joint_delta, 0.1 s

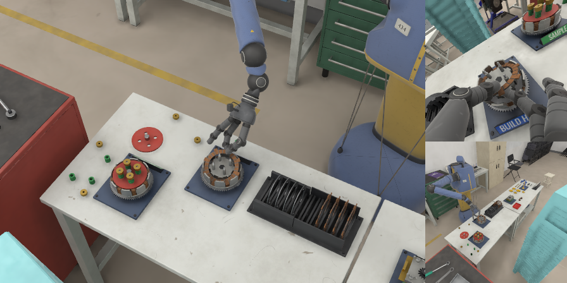R joints 108 52 -121 115 -30 -33 -112, 904 -227 118, 77 20 -61, -11 -89 -44, 44, tips 0 -2 173, 15 103 172, -15 25 175. Torso joints 591. Base. Camera 1785 642 1749, -42 -45 -79, -71 71 -3

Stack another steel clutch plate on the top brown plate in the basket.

R500500500500500500500499t500500499i500500500m500498499 B500500500
